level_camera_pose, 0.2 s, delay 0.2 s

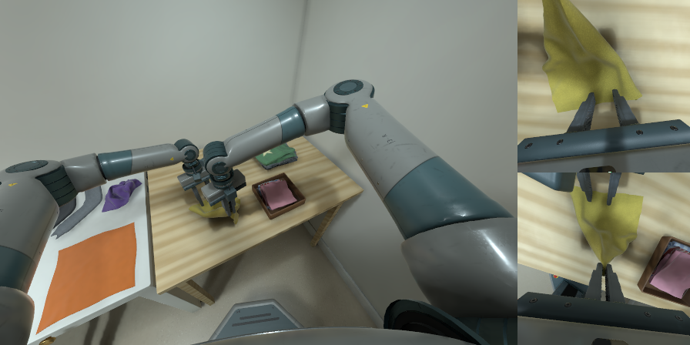R -103 560 331, 1 100 0, 79 0 62, 8. L -231 646 437, 9 99 -13, -79 0 -61, 40. Base. Camera 664, 0 73 68, 100 0 0
R474640333501600500579500562008 L442662359509599487421500439040 B500500500

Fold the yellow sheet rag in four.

R474640333501600500579500562006 L443663359
